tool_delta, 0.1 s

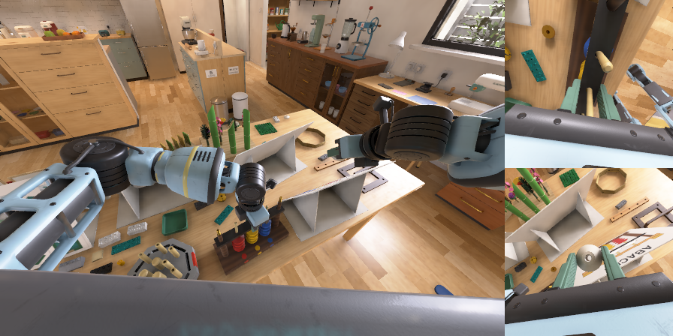R 246 307 365, -6 74 67, 100 0 9, 42. L -3 518 260, 0 100 0, 51 0 -86, 29. Base. Head 3 45. Camera 670, 0 71 70, 100 0 0

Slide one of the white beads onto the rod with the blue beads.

R500500500500500500490 L499500502501499500515 B500500500 E500499
